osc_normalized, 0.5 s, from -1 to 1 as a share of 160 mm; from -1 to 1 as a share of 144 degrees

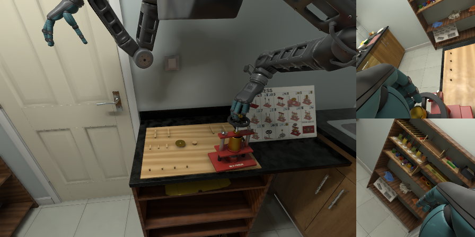R 412 -206 1402, 0 0 -100, 100 0 0, 96, tips 15 -12 123, 21 106 124, 4 106 125, -13 107 122. L -183 126 1125, 0 -1 -100, -94 -33 0, 32, tips 15 -23 124, 24 -70 125, 6 -70 126, -10 -41 66. Base. Camera 250 593 1465, -28 -81 -51, -94 34 -2

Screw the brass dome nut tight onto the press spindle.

[0.000, 0.000, 0.000, 0.000, 0.000, 0.000, -1.00, 0.000, 0.000, 0.000, 0.000, 0.000, 0.000, 0.000, 0.000, 0.000, 0.000, 0.000, 0.000, 0.000, 0.003, 0.005, 0.002, -0.001, 0.356, 0.58, 0.002, -0.039, -0.001, -0.001, 0.045, -0.001, 0.000, 0.038, 0.000, 0.000, 0.000, 0.000, 0.000, 0.000, 0.000]
